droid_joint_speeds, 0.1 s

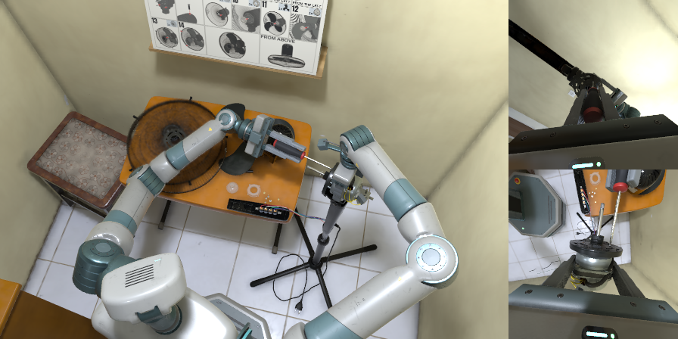R joints 113 32 -110 93 -72 83 -32, 640 -182 984, 0 -2 -100, 100 -2 0, 81. L joints 46 24 -36 84 -57 59 -111, 670 -16 982, 1 -100 3, 72 3 69, 30. Torso joints 626. Base. Camera 37 -262 2259, 36 24 -90, 50 -87 -3

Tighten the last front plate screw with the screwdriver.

[0.00, 0.00, 0.00, 0.00, 0.00, 0.00, 0.00, 0.44, 0.00, 0.05, 0.00, -0.02, 0.10, 0.01, 0.23, 0.84, 0.000, 0.000, 0.000, 0.00]
